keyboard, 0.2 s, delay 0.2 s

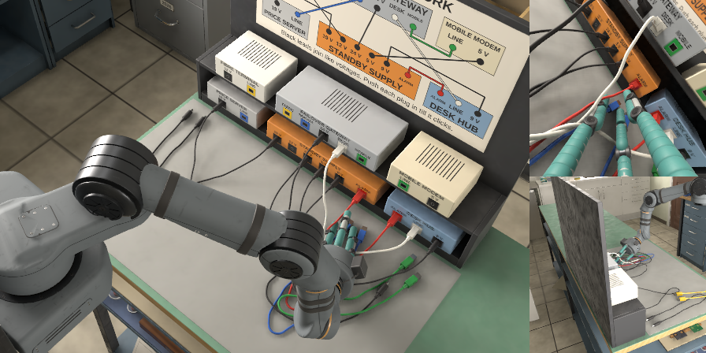R 219 1233 804, 28 34 90, 10 -94 32, 33. Base. Camera 1257, 3 80 60, 100 -4 0

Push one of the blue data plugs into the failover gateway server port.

> d1 f2 x10
